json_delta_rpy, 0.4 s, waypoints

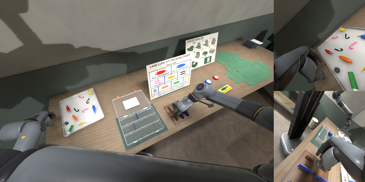R 433 -257 79, 0 1 -100, -50 86 1, 14, tips 17 32 124, 25 62 125, 6 62 124, -13 41 66. L 282 572 98, 4 2 -100, -87 -50 -4, 34, tips 17 -21 123, 26 -72 124, 6 -72 124, -13 -40 66. Base. Head 6 54. Camera 123 7 729, 58 6 -81, 10 -99 0

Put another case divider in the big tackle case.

{"right": {"position": {"x": 5.0, "y": -35.1, "z": -2.6}, "rotation": {"roll": -0.5, "pitch": -0.1, "yaw": 0.0}, "thumb": {"thumb_x": -0.7, "thumb_y": 0.1, "thumb_z": 0.0}, "index": {"index_x": 0.3, "index_y": 0.0, "index_z": 0.0}, "middle": {"middle_x": 0.0, "middle_y": 0.1, "middle_z": 0.0}, "ring": {"ring_x": -0.2, "ring_y": 0.1, "ring_z": -0.5}}, "left": {"position": {"x": 0.0, "y": 0.2, "z": -0.2}, "grip": 0.36, "thumb": {"thumb_x": 0.1, "thumb_y": 0.1, "thumb_z": 0.0}, "index": {"index_x": -0.2, "index_y": -0.2, "index_z": 0.0}, "middle": {"middle_x": 0.0, "middle_y": -0.1, "middle_z": 0.1}, "ring": {"ring_x": 0.1, "ring_y": -0.2, "ring_z": 0.4}}, "base": {"forward": 0.1, "left": -0.1, "turn_left": 0.0}}
